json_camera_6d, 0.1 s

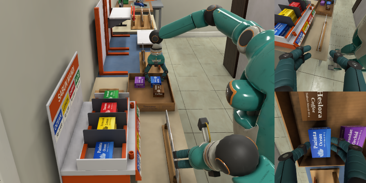R 101 -68 1506, 2 88 47, -100 2 1, 51, tips 0 -34 145, 12 34 146, -12 34 147. L 144 167 707, -12 24 96, 98 -10 15, 49, tips 0 34 146, 12 -33 147, -12 -33 147. Base. Camera 683, -1 -88 -47
{"right": {"position": [0.101, -0.068, 1.506], "rotation": [-0.005, 0.467, -0.884, -1.000, 0.015, 0.014], "gripper": 0.051, "thumb": [0.000, -0.034, 0.145], "index": [0.012, 0.034, 0.146], "middle": [-0.012, 0.034, 0.147]}, "left": {"position": [0.144, 0.167, 0.707], "rotation": [-0.131, -0.966, 0.224, 0.984, -0.098, 0.152], "gripper": 0.049, "thumb": [0.000, 0.034, 0.146], "index": [0.012, -0.033, 0.147], "middle": [-0.012, -0.033, 0.147]}, "base": [0.000, 0.000, 0.000]}

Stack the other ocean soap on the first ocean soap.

{"right": {"position": [0.099, -0.086, 1.495], "rotation": [-0.001, 0.467, -0.884, -1.000, 0.017, 0.010], "gripper": 0.036, "thumb": [0.000, -0.026, 0.144], "index": [0.012, 0.026, 0.145], "middle": [-0.012, 0.027, 0.145]}, "left": {"position": [0.144, 0.167, 0.707], "rotation": [-0.131, -0.966, 0.224, 0.984, -0.098, 0.152], "gripper": 0.050, "thumb": [0.000, 0.035, 0.146], "index": [0.012, -0.033, 0.147], "middle": [-0.012, -0.033, 0.147]}, "base": [0.000, 0.000, 0.000]}
